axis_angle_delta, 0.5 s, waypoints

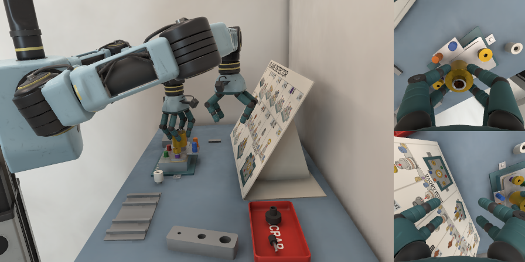R 527 -116 167, 0 0 -100, -64 77 0, 61, tips 19 -38 120, 19 38 120, -19 38 120, -19 -39 120. L 422 45 101, 0 1 -100, -92 -39 0, 26, tips 20 20 129, 19 -22 130, -19 -21 130, -19 20 130. Base. Camera 82 -861 423, 39 87 -31, 90 -43 -8

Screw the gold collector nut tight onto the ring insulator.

right position: 0.0 0.0 0.0; rotation: -0.20 0.18 -0.96 0.7; gripper: 6.1; thumb: 0.0 0.0 0.0; index: 0.0 0.0 0.0; middle: 0.0 0.0 0.0; ring: 0.0 0.0 0.0
left position: 0.1 -0.1 0.1; rotation: 0.00 0.00 -1.00 72.1; gripper: 1.2; thumb: -0.2 -2.6 -1.3; index: 0.1 4.2 -2.6; middle: 0.1 4.0 -2.5; ring: 0.1 -4.1 -2.6
base: 0.0 0.0 0.0
